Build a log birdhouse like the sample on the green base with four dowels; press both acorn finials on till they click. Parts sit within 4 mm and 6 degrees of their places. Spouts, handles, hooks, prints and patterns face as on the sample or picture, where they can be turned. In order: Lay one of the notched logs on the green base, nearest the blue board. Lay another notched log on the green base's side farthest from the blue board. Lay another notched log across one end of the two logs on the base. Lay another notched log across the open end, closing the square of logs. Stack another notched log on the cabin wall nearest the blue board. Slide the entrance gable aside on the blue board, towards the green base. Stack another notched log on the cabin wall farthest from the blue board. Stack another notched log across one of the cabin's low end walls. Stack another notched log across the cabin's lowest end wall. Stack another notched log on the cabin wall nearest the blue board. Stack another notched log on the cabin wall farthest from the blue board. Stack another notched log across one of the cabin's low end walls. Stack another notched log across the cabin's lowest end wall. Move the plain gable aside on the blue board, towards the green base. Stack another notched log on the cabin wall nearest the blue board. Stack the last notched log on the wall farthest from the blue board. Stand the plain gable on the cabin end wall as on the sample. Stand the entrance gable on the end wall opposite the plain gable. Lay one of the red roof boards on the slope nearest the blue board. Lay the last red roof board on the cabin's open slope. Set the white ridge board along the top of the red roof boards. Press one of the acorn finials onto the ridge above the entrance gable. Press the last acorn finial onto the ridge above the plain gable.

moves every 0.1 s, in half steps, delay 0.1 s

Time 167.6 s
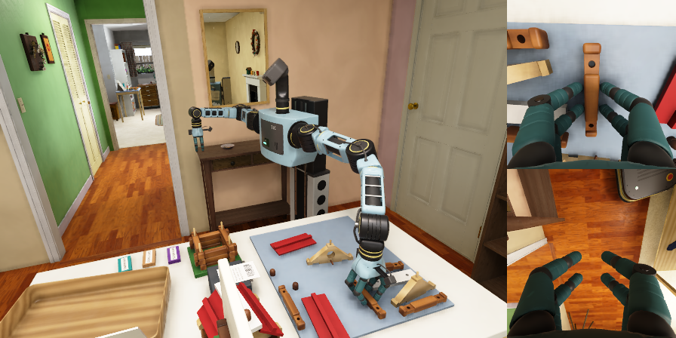C521 R410630688500600500523500403026t518479631i519521631m481522631r481479631e480585716 L571663414500600500404500471020t519518631i519481631m481482631r481519631e586585485

Lt500495500i500504500m500505500r500496500
Lt500499500i500501500m500501500r500499500
Lt500488494i500519492m500520491r500482492
Lt500476486i500536478m500536477r500465479
Lt500469480i500545466m500545465r500456467
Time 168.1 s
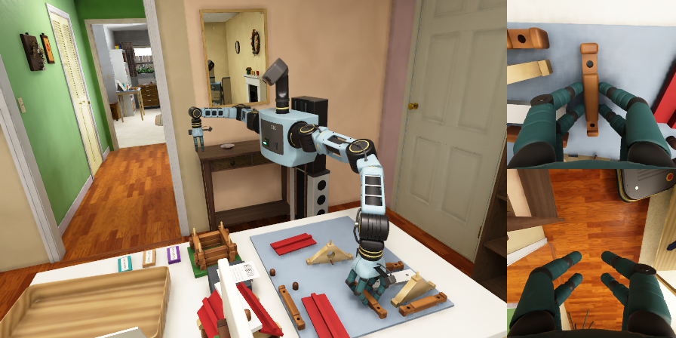C521 R410630688500600500523500403026t518479631i519521631m481522631r481479631e480585716 L571663414500600500404500471015t519514631i519483631m481485631r481516630e586585485

hold
Lt500471482
Lr500458469
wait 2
L499490502
L497474503500502500500
L475458514500510500500
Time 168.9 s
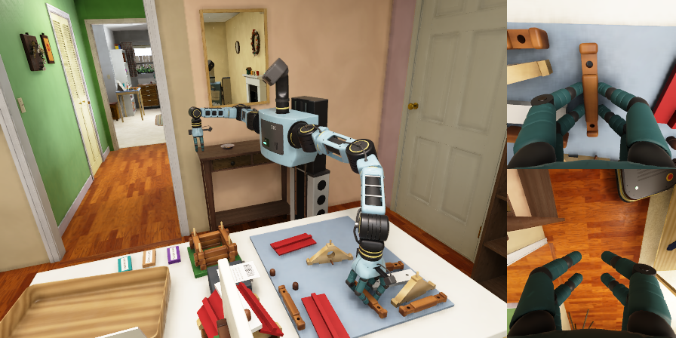C521 R410630688500600500523500403026t518479631i519521631m481522631r481479631e480585716 L570662414500600500404500471013t519513630i519484630m481486631r481515630e587585486

L441444533500522500500
L406438553500534500500
L379436568500544500500
L363438576500550500500
L353444580500554500500
